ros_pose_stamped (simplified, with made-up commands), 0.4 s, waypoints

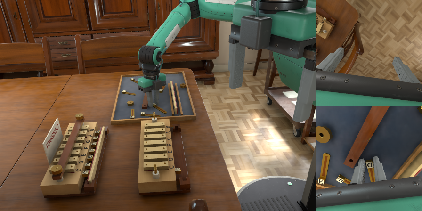R 564 -300 21, 0 0 -100, -89 -46 -1, 19. L 484 399 388, 0 0 -100, -33 94 0, 110. Base. Camera 685 733 576, -12 -87 -48, -98 17 -6
right_pose: {position: {x: 0.5639, y: -0.2997, z: 0.0212}, orientation: {x: -0.856, y: 0.518, z: 0.000, w: 0.003}}
right_gripper: {position: 0.0188}
left_pose: {position: {x: 0.4835, y: 0.3990, z: 0.3878}, orientation: {x: 0.169, y: -0.986, z: 0.002, w: 0.001}}
left_gripper: {position: 0.1100}
base: {forward: 0.0000, left: 0.0000, turn_left: 0.000}

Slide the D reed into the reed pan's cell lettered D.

right_pose: {position: {x: 0.5634, y: -0.2999, z: 0.0220}, orientation: {x: -0.856, y: 0.518, z: 0.000, w: 0.003}}
right_gripper: {position: 0.0000}
left_pose: {position: {x: 0.4834, y: 0.3990, z: 0.3879}, orientation: {x: 0.169, y: -0.986, z: 0.002, w: 0.001}}
base: {forward: 0.0001, left: -0.0001, turn_left: 0.000}
